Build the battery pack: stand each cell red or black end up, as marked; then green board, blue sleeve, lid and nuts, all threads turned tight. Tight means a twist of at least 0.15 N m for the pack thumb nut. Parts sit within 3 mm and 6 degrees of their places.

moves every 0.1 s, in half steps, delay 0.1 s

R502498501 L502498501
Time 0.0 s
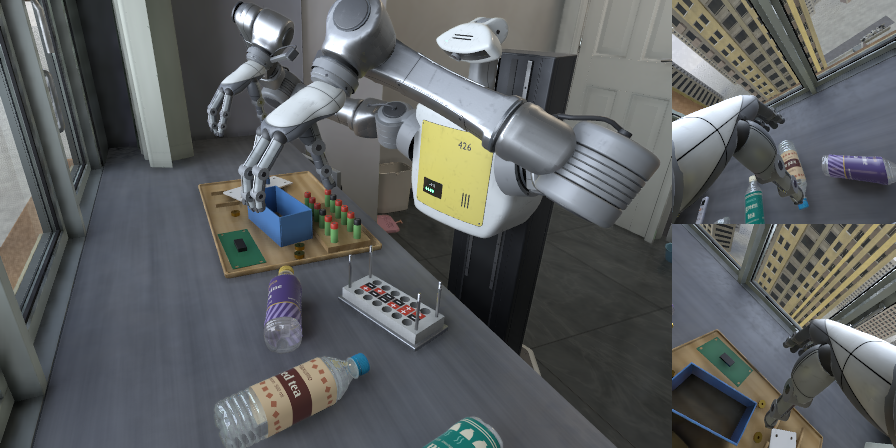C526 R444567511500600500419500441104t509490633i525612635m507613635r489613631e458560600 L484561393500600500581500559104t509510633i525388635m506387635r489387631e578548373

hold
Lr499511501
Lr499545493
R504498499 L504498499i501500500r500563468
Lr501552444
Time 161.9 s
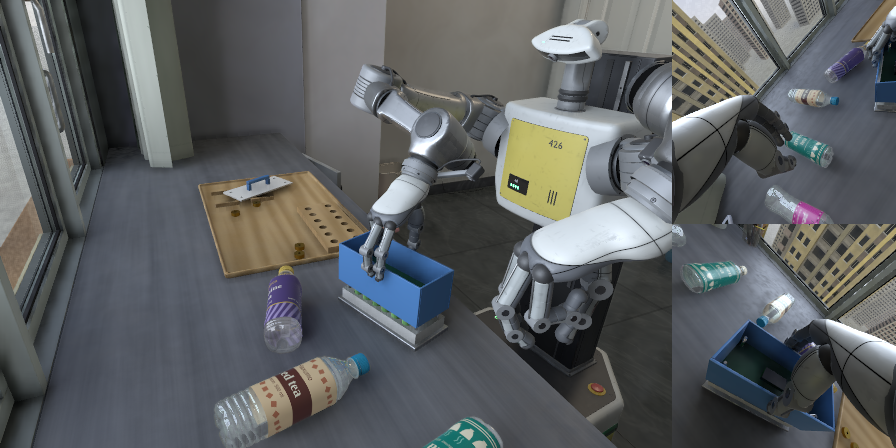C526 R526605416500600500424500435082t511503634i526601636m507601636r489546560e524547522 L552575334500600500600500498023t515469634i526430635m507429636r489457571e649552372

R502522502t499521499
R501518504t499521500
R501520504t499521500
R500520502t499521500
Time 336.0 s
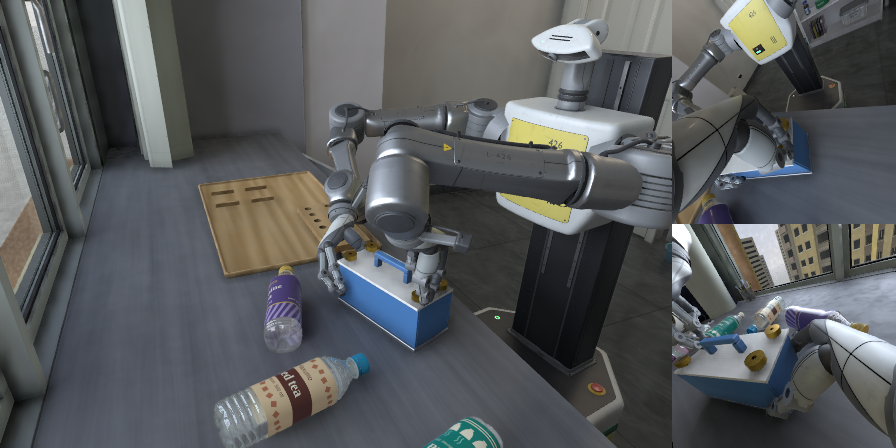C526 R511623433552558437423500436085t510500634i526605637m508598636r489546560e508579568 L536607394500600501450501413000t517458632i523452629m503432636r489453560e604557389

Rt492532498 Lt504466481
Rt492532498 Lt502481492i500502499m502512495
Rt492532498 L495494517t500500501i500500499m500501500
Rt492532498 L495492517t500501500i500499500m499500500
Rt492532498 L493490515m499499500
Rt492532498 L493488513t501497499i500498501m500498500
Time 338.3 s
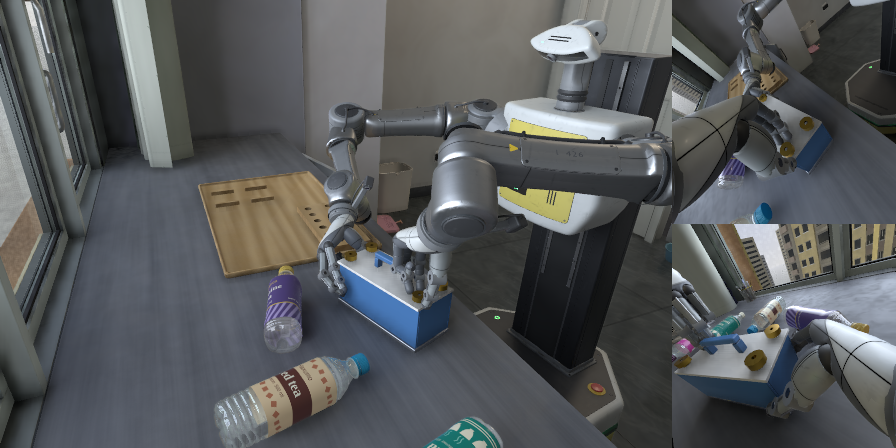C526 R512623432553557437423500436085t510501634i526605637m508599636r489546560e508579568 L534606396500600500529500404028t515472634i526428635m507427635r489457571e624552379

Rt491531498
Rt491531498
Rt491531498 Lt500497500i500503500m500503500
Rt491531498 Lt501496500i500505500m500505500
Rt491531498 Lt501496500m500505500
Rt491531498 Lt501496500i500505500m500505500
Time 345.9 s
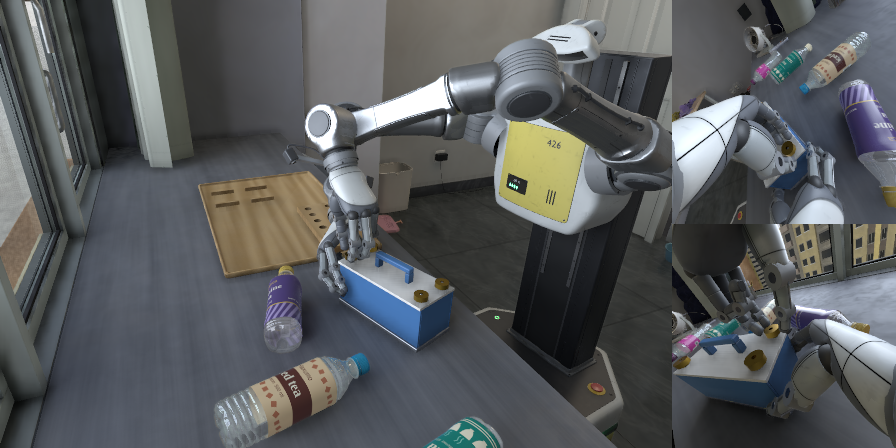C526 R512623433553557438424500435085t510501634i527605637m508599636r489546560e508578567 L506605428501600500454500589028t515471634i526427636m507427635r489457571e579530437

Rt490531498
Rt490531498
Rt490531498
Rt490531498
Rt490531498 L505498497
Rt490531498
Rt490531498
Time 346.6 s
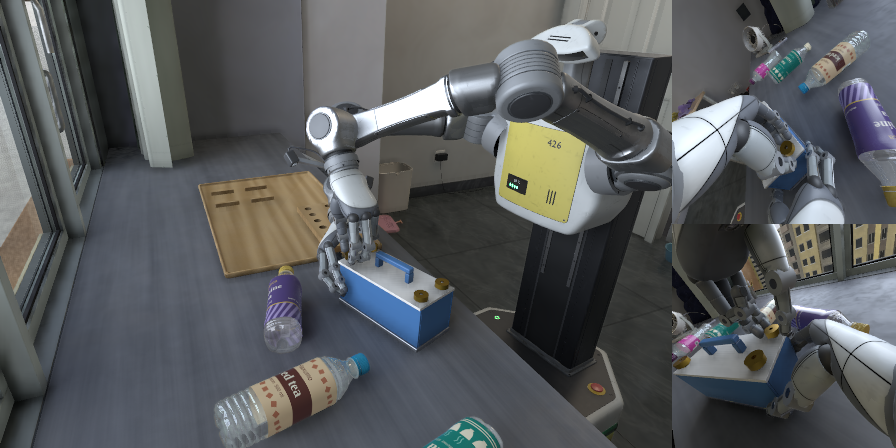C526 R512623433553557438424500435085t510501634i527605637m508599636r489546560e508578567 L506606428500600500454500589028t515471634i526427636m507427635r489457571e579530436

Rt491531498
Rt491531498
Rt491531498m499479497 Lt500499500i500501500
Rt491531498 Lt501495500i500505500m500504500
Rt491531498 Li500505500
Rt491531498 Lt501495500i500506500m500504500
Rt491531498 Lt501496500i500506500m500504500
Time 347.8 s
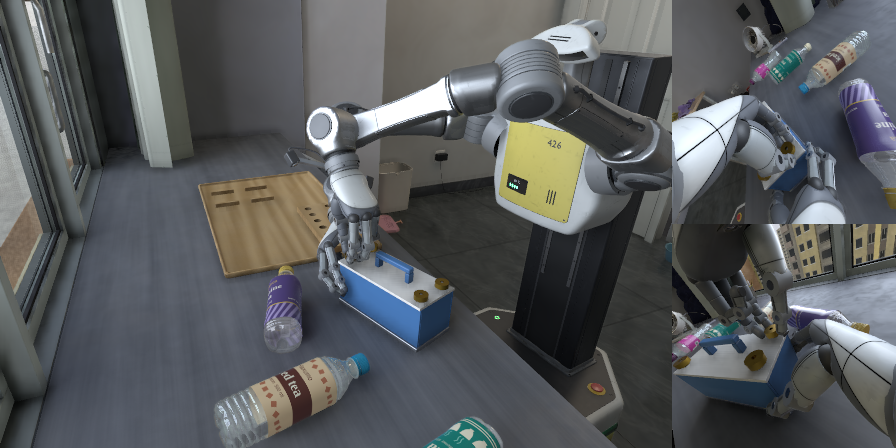C526 R512623433553557438424500435085t510501634i527605637m508599636r489546560e508578567 L506606428500600500454500589017t516467634i526434636m507432635r489457571e579530436

Rt491531498 L504498499500502500500t501488497m500505498r500500497
Rt491531498 L504498499500534500500t501488497i498507498r500500497
Rt491531498 L505498497500574500500t501488496r500500497
Rt491531498 L507496497502598500500t501486496i499507498r500500497e553458437
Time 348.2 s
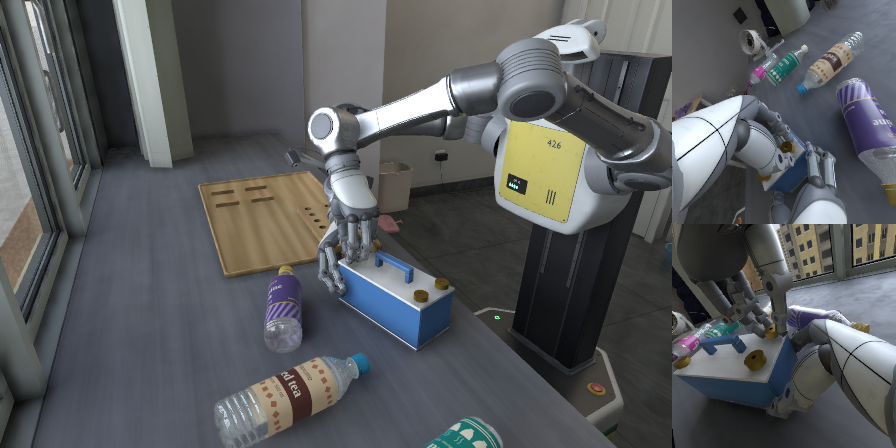C526 R512623433553557438424500435085t510501634i527605637m508599636r489546560e508578567 L506606428501600500470500595016t516466634i526434636m507432635r489457566e583526431

Rt491531498 L507498497502604500500t501484495i499508497m499506497r500499497
Rt491531498 L507498497502604502500t502483494r500499497
Rt491531498 L505498497502604502500t501483494e566496415
Rt491531498 L505498497502604500500t501483495m500506498r500499498
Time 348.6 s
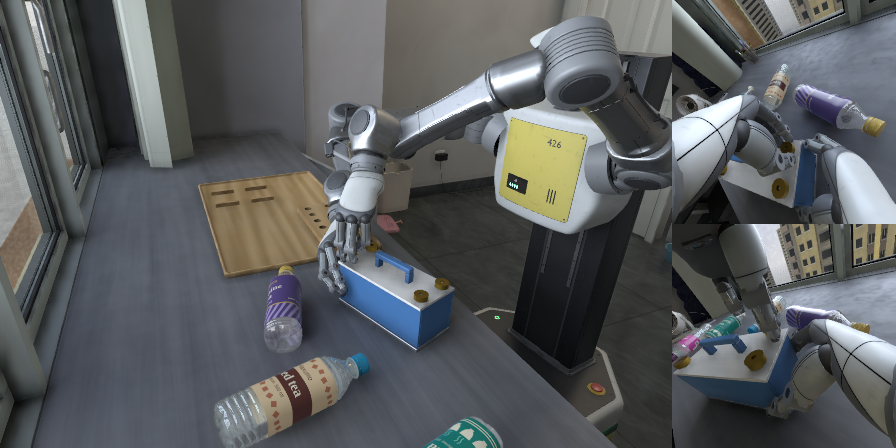C526 R512623433553557438424500435085t510501634i527605637m508599636r489546560e508578567 L507606428501600500544500590015t516465634i526435635m506433634r489456562e597521416

Rt491531498 L505496497502604500500t501483495e561520416
Rt491531498 L505498495502602502500t501484495r500499499
Rt491531498 L505498495502602502500t501484495r500498499e550528434
Rt491531498 L503498495504596501500t501484495
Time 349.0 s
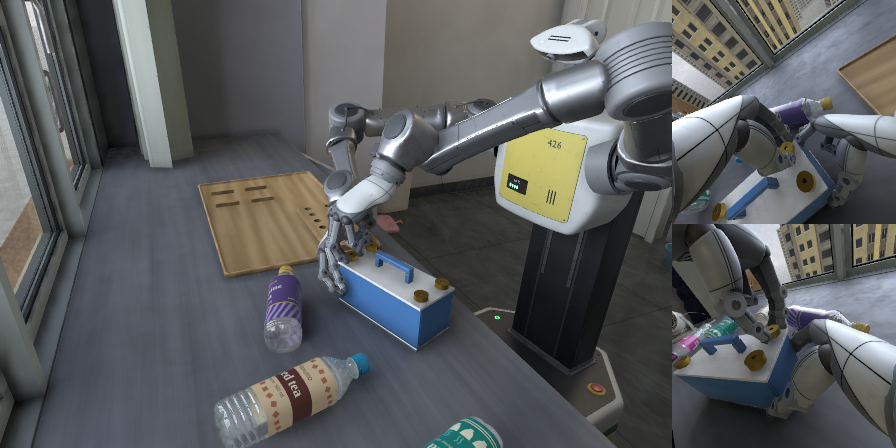C526 R512623433553557438424500435085t510501634i527605637m508599636r489546560e508578567 L507606428501600499590499544015t516465634i526434635m507432635r489455561e607524403

Rt491531498 L501498494504586501500t501484495i498509497
Rt491531498 L501498496502580502500t501484495
Rt491531498 L500498498502582502500t501484495e497588453
Rt491531498 L501496496502582500500t501484495e484628446
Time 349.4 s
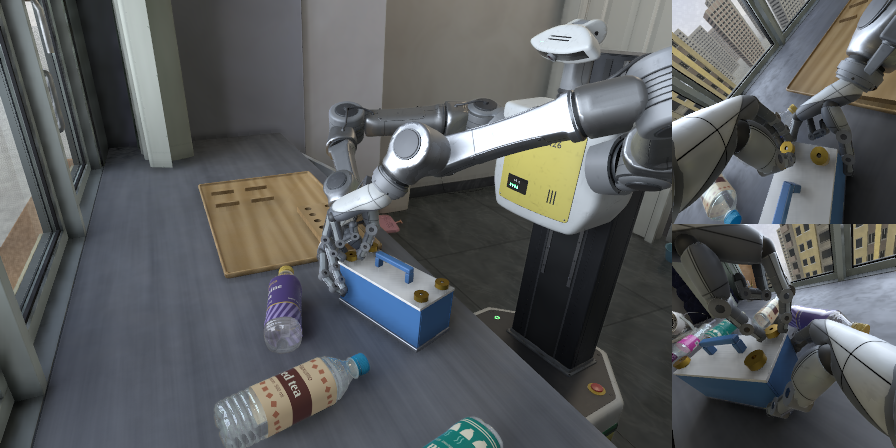C526 R512623433553557438424500435085t510501634i527605637m508599636r489546560e508578567 L507606428501600499598499479015t516465634i526434635m507432635r489453560e612529395

Rt491531498 L501498494502588498500t501483495e466630467
Rt492531498 L501498496502596498500t501484495
Rt492531498 L500498498502604500500t501484495
Rt492531498i499494501 L498498498502604500500t501484495
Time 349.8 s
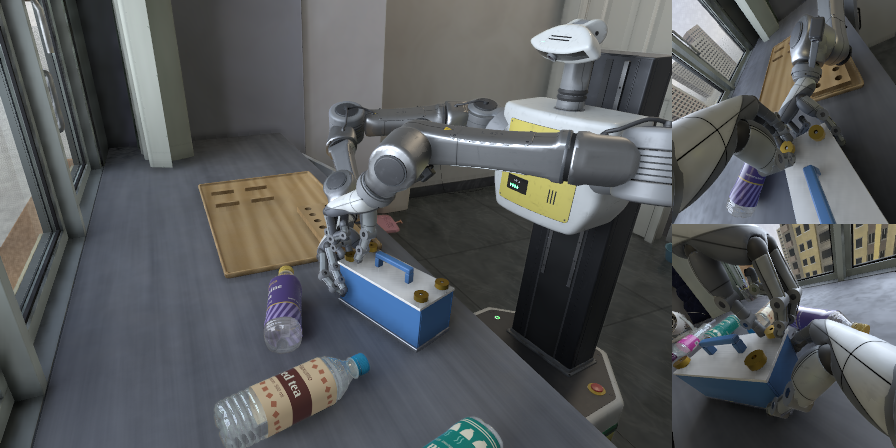C526 R512623433553558438424500435085t510501634i527605637m508599636r489546560e508578567 L507606427501600499565499424016t516465634i526433635m507432635r489453560e606552388

Rt492531498 L500498500502604498500t501485495e396538585
Rt492531498 L500498500500602498500t501485495m499508497e389514611
Rt492531498 L502498502500574498500t500485495
Rt492531498 L504498503500534498500t500486496i498511497
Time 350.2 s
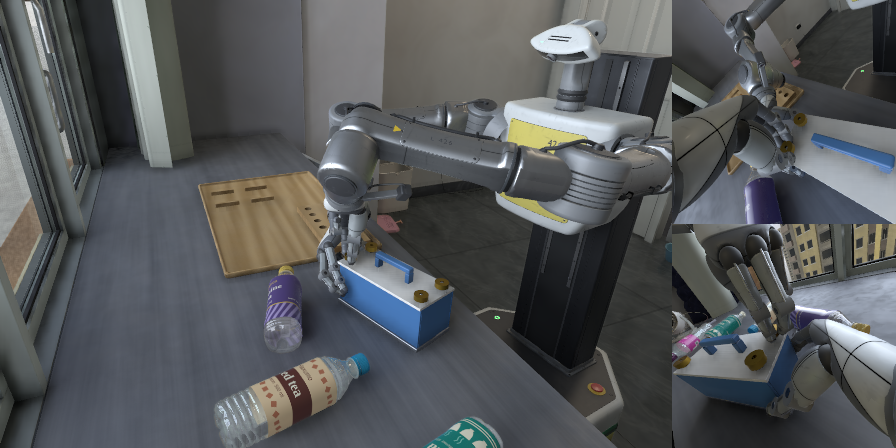C526 R512623433553558438424500435084t510501634i526604637m508599636r489546560e508578567 L507606427499600500495500400015t516464634i526433635m507432635r489453560e588560403

Rt492531498 Lt500485495
Rt491531498 Lt500485495
Rt491531498 Lt500486495i499509497m500507497
Rt491531498 L502496500t500494498i499504499m500503499
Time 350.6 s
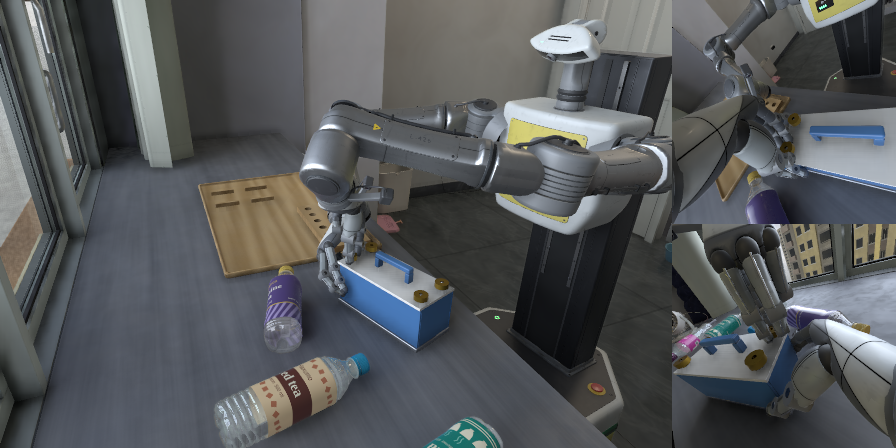C526 R512623433553558438424500435084t510501634i526604637m508599636r489546560e508578567 L507606427500600500480500402015t516465634i526434636m506432635r489453560e584561408

Rt491531498 L502494500t500501500i500499500m500499500
Rt491531498 L502488500
Rt491531498i501495501 L504478501500498500500
Rt491531498 L504478501500468500500t500501500i499500500m500499500e521482476
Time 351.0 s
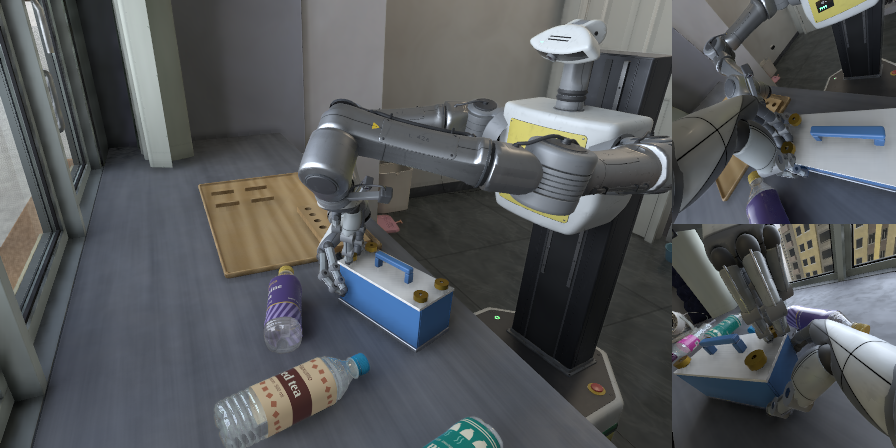C526 R512623433553558438424500435084t510501634i526604637m508599636r489546560e508578567 L506605427500600500480500402019t516466634i526431636m506431635r489453560e583560409

Rt491531498 L504488501500428500500t500502500i500497500m500498500r500501502
Rt491531498 L506496499500404500500t499504500i500496500m500497500r500502505
Rt491531498 L508498500500396500500m500499500r500501506e590468424
Rt491531498 L506498501502396502500r500501506e584448445
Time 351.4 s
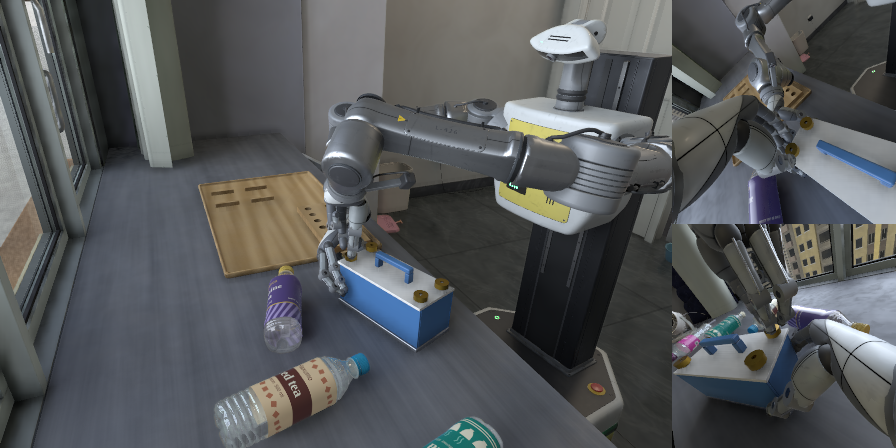C526 R512623433553558438424500435084t510501634i526604637m508599636r489546560e508578567 L506603427501600499532499405024t515469634i526429636m506429635r489455564e600553393

Rt491531498 L506498503502396502500r500501505
Rt491531498 L506498503502400502500m501500500r500502504
Rt491531498 L504498503502408502500r500501503
Rt491531498 L504498503500412502500e517424528
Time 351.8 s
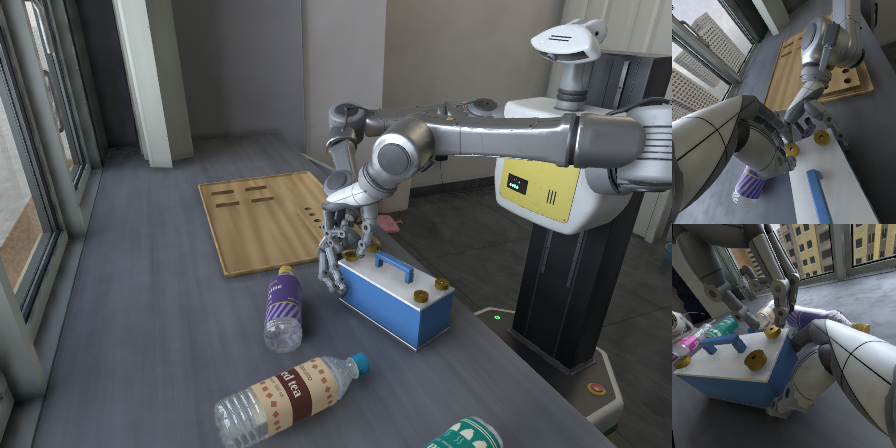C526 R512623433553557438424500435084t510501634i526604637m508599636r489546560e508578567 L507603427502600499583498444025t515470634i526428636m506429635r489456570e610542389

Rt491531498 L503500505500412502500
Rt491531498 L503500505500412502500
Rt491531498 L504500503500406502500
Rt491531498 L502500502498400502500e455474550
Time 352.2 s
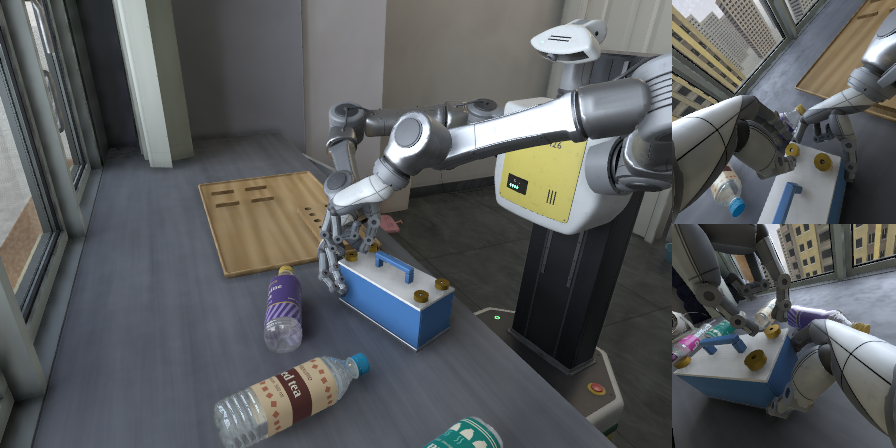C526 R512623433553557438424500435084t510501634i527604637m508599636r489546560e508578567 L507603427501600501600498505025t515470634i526428636m507429635r489456571e612528395

Rt491531498 L499498504498396502500
Rt491531498 L499498504498396500500e432480578
Rt491531498 L502498502498396500500
Rt491531498 L502498502496396499500e425498591
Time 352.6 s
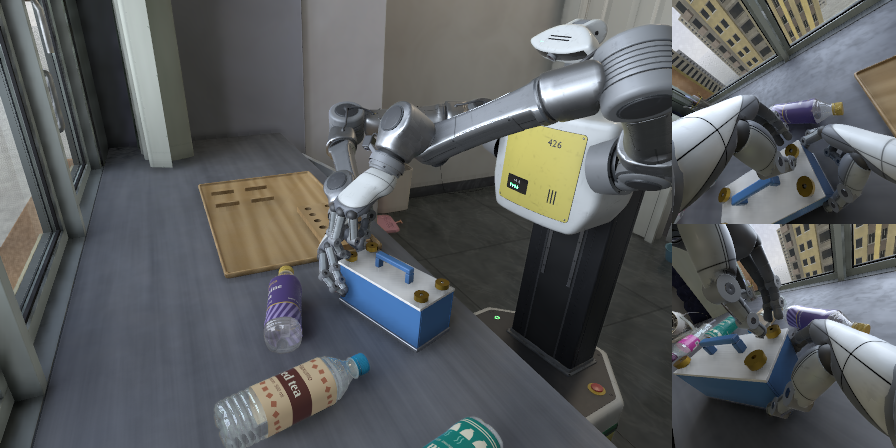C526 R512623432553557438424500435084t510501634i527604637m508599636r489546560e508578567 L507603428500600502563499578025t515470634i526428636m507429635r489456571e599522411

Rt491531498 L502498500496394497500
Rt491531498 L502498502498394498500
Rt491531498 L502500502498396498500e428540584
Rt492531498 L502502502498402498500
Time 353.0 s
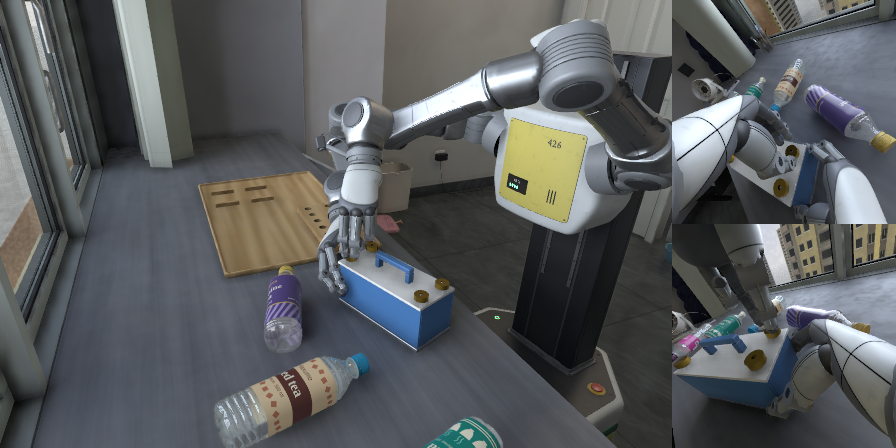C526 R512623433553557438424500435084t510501634i527604637m508599636r489546560e508578567 L507602428500600501500499600025t515470634i526428636m507429635r489456571e589524424

Rt492531498 L504510503498434498500
Rt492531498 L504522501498472498500
Rt492531498 L506518499
Rt492531498 L504506499
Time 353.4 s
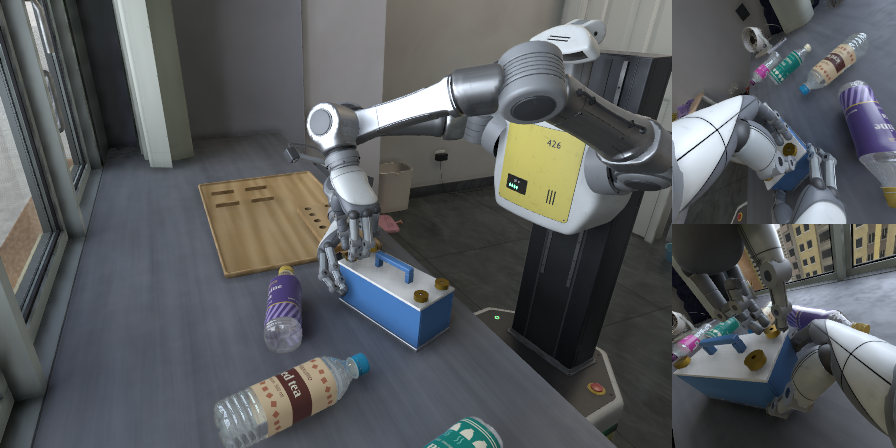C526 R512623433553557438424500435084t510501634i527604637m508599636r489546560e508578567 L506605428500600501454499589025t515470634i526428636m507429635r489456571e580531434

Rt492531498
Rt492531498
Rt492531498 Li500503499m500501500
Rt492531498i499496501 Lt501496500i500506499m500505500
Rt492531498 Li500505500
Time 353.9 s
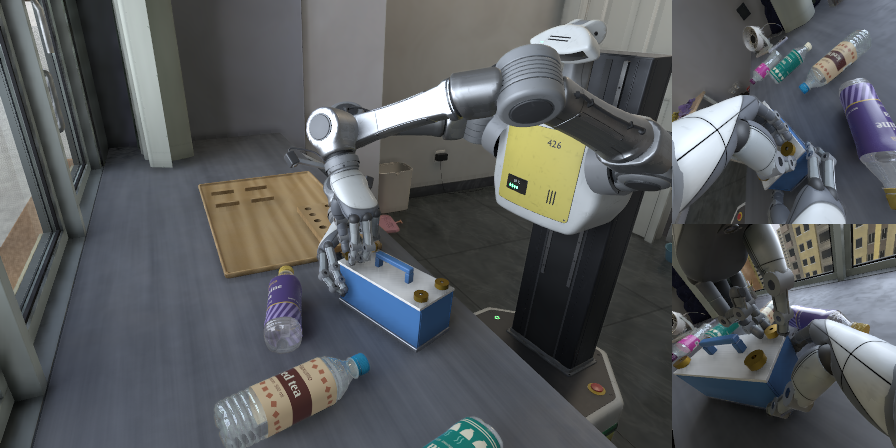C526 R512623433553557438424500435084t510501634i527604637m508599636r489546560e508578567 L507606428501600500454500589024t515470634i526430635m507429635r489456571e579532434

Rt492531498 Li500504500m500505500
Rt492531498 Lt500501500i500499500m499500500
Rt492531498 Lt500494499i499502499m499503499r500500499
Rt492531498 Lt501488496i499505498m499505497r500500497
Rt492531498 Lt501483495i499508498m500508497
Rt492531498 L502498498500504500500t501484495r500500497
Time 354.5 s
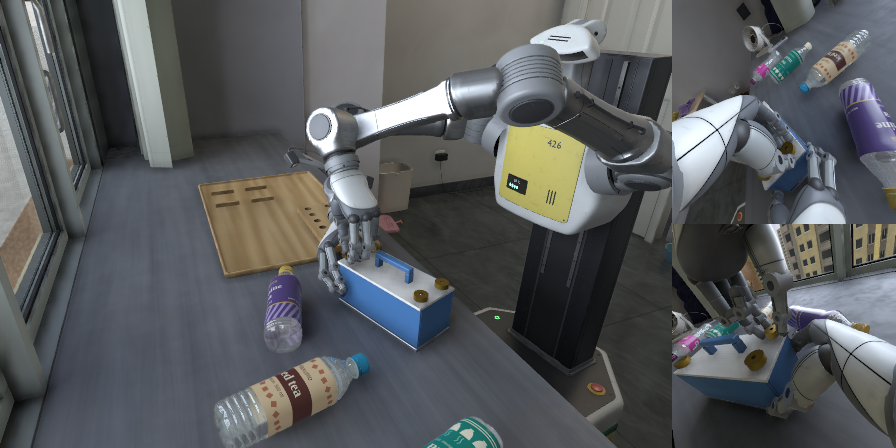C526 R512623433553557438424500435085t510501634i526605637m508599636r489546560e508578567 L507606428501600500454500589017t516467634i525433635m506433635r489456570e579532434

Rt492531498 L502498498500538502500t501485496r500500497
Rt492531498i500494501 L502498498500578502500t501485495r500500497e542464453
Rt492531498 L505498497502600500500t501484495r500500497
Rt492531498 L505498497502604500500t501484495r500499497
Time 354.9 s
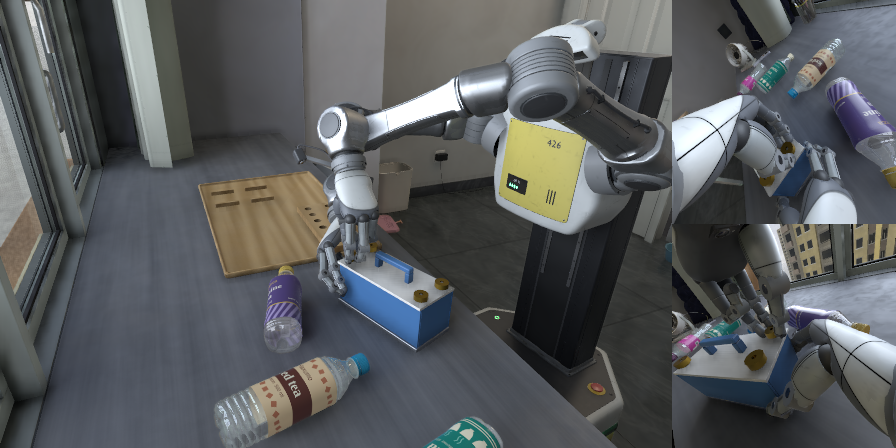C526 R512623433553557438424500435084t510501634i526605637m508599636r489546560e508578567 L506606428500600500480500598016t516466634i526434635m507434635r489456566e584528429

Rt492531498m499478497 L504498499502604502500t501484495r500499497e563484419
Rt492531498 L504498499502604502500t501484495r500499497
Rt492531498 L504498499502604500500t501484495
Rt491531498 L502498498502604500500t501484495r500499498e563522419
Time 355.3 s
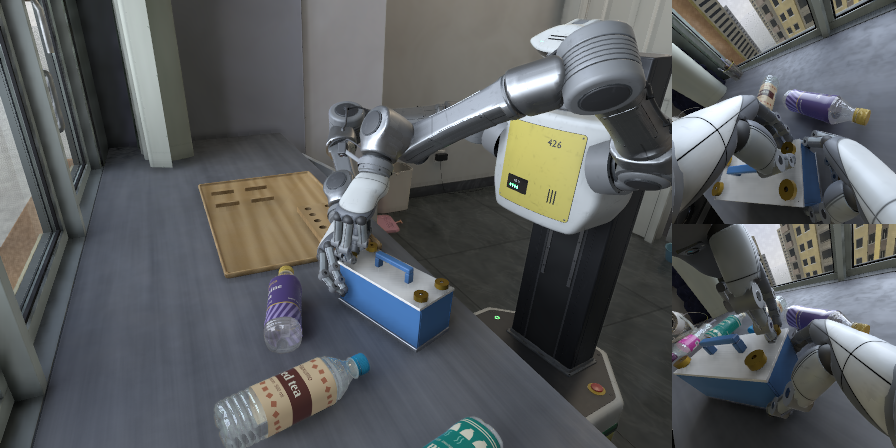C526 R512623433553558438424500435084t510501634i526604637m508599636r489546560e508578567 L507606428501600500554500584016t516466634i526434635m507435635r489455562e597523413

Rt491531498 L502498498504604501500t500485495i498508497
Rt491531498 L504498499504602503500t500485495r499499499e548528440
Rt491531498 L503498496504596503500t500485495
Rt491531498i501496501 L503498496502586502500t500485496r500499500
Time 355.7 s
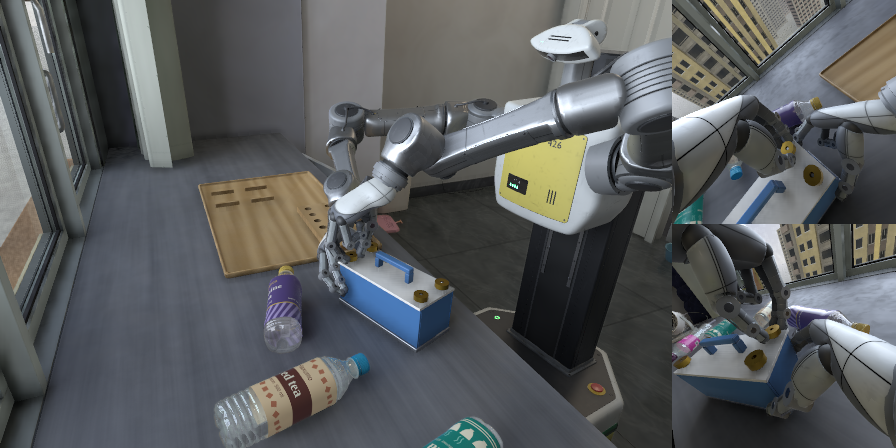C526 R512623433553558438424500435084t510501634i526604637m508599636r489546560e508578567 L507606428501600500597499524015t516466633i525433635m507435635r489454560e610527398

Rt491531498 L500498498502580500500t500486496e504548468
Rt491531498 L500498500502580500500t500486496e492590458
Rt491531498 L500498498502584500500t500486495e480624457
Rt491531498 L503498496502590500500t500485495
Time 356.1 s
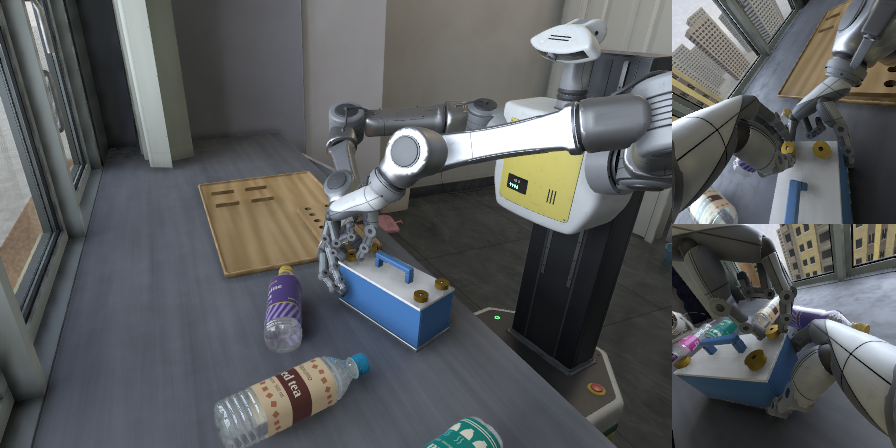C526 R512623433553557438424500435084t510501634i527605637m508599636r489546560e508579567 L507606427501600499593499464015t516466634i525433635m507435635r489453560e612537390

Rt491531498 L502498498502598498500t500485496
Rt491531498m499479497 L502498500502604498500t499487496i499510497
Rt491531498 L502498500504606499500t499487496
Rt491531498 L502498500502604498500t499487496
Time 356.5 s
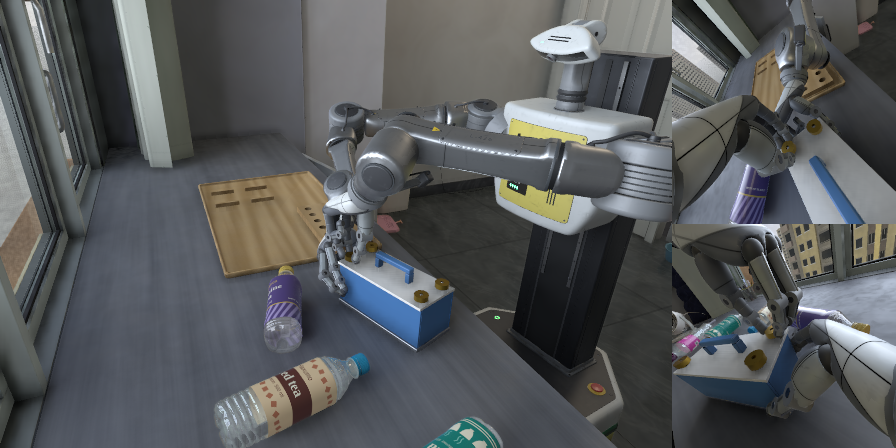C526 R512623432553557438424500435084t510501634i527605637m508599636r489546560e508578567 L506606427500600499548499412015t516464633i525432635m507434635r489453560e602557390

Rt491531498 L502500500500600498500t499488496e394512612
Rt491531498 L504498503500570498500t499488496
Rt491531498 L505498503500530498500t498488497
Rt491531498 L506498499500508498500t498488496
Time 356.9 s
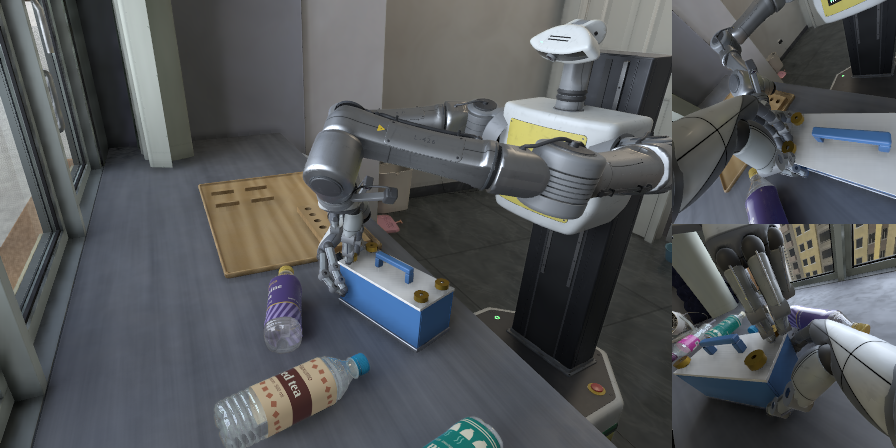C526 R512623432553557438424500435084t510501634i527605637m508599636r489546560e508578567 L506606427500600501482501402015t516465633i526432635m507434635r489453560e584561408

Rt492531498 Lt498491498i498508498m500504498
Rt492531498 Lt498491497m500505498
Rt492531498 Lt498491497i499508498
Rt492531498 Lt499496499i500504499m500502499
Rt492531498 L504496501t500501500i501500500m499500500
